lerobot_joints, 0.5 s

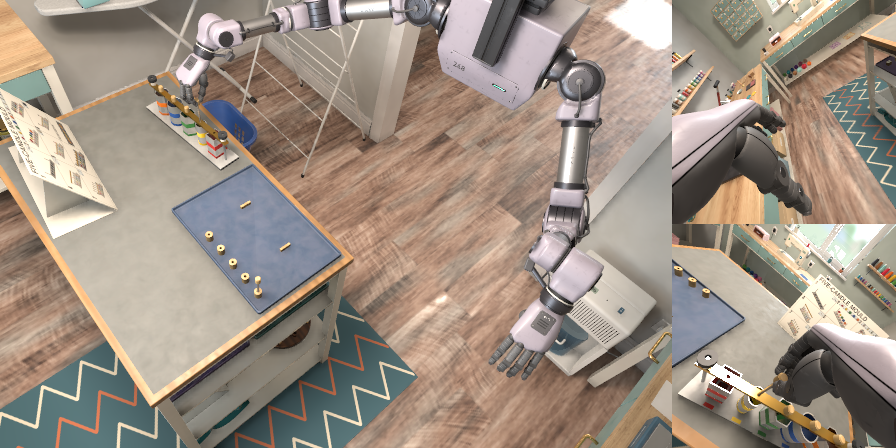R joints 11 64 68 76 -55 -20, 472 -702 197, 3 3 -100, 100 -6 3, 7, tips 15 35 124, 21 58 125, 5 58 125, -12 43 56, -28 40 51. L joints 32 28 98 28 -92 4, 592 425 292, 0 0 -100, -100 0 0, 96, tips 15 12 123, 26 -105 124, 5 -106 125, -16 -106 122, -40 -102 103. Torso joints 784. Base. Camera 1201 313 1292, -49 -30 -82, -62 78 9
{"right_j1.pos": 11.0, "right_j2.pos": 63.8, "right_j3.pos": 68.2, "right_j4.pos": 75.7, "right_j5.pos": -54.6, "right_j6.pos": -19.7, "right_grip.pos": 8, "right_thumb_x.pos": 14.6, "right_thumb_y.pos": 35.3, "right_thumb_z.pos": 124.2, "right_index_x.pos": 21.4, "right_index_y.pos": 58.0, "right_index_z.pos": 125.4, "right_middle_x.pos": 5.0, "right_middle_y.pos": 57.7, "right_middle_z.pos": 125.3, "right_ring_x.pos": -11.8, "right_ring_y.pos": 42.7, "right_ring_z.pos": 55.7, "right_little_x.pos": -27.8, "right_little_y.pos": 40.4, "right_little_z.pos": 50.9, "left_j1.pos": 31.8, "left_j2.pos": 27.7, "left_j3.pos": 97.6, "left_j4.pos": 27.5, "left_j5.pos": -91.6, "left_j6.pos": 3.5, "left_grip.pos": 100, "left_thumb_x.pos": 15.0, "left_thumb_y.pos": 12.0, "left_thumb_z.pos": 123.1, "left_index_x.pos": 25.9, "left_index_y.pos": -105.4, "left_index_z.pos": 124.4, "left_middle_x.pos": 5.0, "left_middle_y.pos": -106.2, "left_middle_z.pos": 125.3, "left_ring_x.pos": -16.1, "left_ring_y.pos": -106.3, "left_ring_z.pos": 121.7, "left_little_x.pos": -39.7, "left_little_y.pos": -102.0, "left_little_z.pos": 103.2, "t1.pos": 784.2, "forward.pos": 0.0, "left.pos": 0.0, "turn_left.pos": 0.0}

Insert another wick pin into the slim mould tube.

{"right_j1.pos": 14.9, "right_j2.pos": 57.4, "right_j3.pos": 60.4, "right_j4.pos": 72.7, "right_j5.pos": -53.3, "right_j6.pos": -26.7, "right_grip.pos": 0, "right_thumb_x.pos": 15.8, "right_thumb_y.pos": 51.2, "right_thumb_z.pos": 118.9, "right_index_x.pos": 20.4, "right_index_y.pos": 50.2, "right_index_z.pos": 122.8, "right_middle_x.pos": 5.0, "right_middle_y.pos": 48.7, "right_middle_z.pos": 121.2, "right_ring_x.pos": -11.6, "right_ring_y.pos": 42.3, "right_ring_z.pos": 55.9, "right_little_x.pos": -27.6, "right_little_y.pos": 40.5, "right_little_z.pos": 51.0, "left_j1.pos": 31.8, "left_j2.pos": 27.7, "left_j3.pos": 97.6, "left_j4.pos": 27.5, "left_j5.pos": -91.6, "left_j6.pos": 3.5, "left_grip.pos": 100, "left_thumb_x.pos": 15.0, "left_thumb_y.pos": 12.0, "left_thumb_z.pos": 123.1, "left_index_x.pos": 25.9, "left_index_y.pos": -105.4, "left_index_z.pos": 124.4, "left_middle_x.pos": 5.0, "left_middle_y.pos": -106.2, "left_middle_z.pos": 125.3, "left_ring_x.pos": -16.1, "left_ring_y.pos": -106.3, "left_ring_z.pos": 121.7, "left_little_x.pos": -39.7, "left_little_y.pos": -102.0, "left_little_z.pos": 103.2, "t1.pos": 784.2, "forward.pos": -0.1, "left.pos": -0.1, "turn_left.pos": 0.0}
